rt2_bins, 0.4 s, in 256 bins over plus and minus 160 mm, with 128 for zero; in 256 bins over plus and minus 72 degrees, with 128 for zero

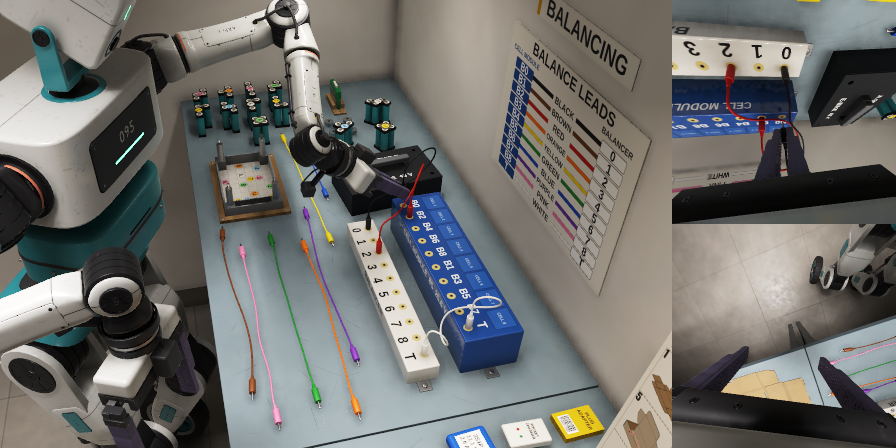R 380 -400 193, 9 0 -100, 0 100 0, 128. L 573 289 129, 60 50 -63, -65 76 -1, 10. Base. Camera 730 -879 982, -19 75 -63, 97 25 0

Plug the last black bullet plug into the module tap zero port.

0 128 128 128 128 128 128 0 129 129 117 128 128 128 252 128 128 128
